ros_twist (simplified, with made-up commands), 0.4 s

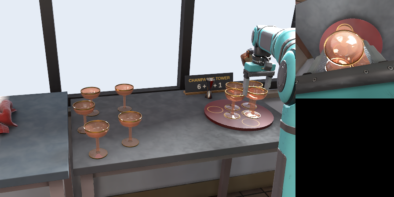R 524 -498 156, 0 0 -100, 42 91 0, 82. Camera -122 536 600, 74 -55 -39, -59 -80 1

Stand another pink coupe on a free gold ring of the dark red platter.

twist: {linear: {x: 0.002, y: 0.001, z: -0.065}, angular: {x: 0.00, y: 0.00, z: 0.00}}
gripper: {position: 0.080}
